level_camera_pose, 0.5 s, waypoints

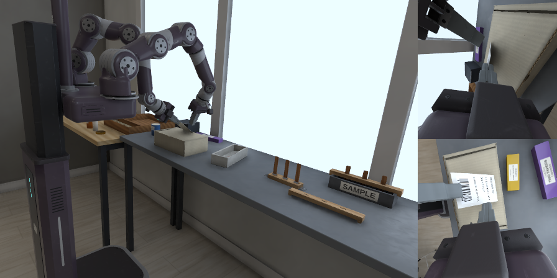R -68 297 1396, -33 89 31, 69 0 73, 0. L -148 297 1388, 57 57 59, -40 82 -41, 0. Base. Camera 445, 2 26 96, 100 -6 0
R483574599467589531569500573000 L463574597557557559460582459000 B500500500

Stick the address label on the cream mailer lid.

R473584614467589532569500572000 L460584594557557559460582458000
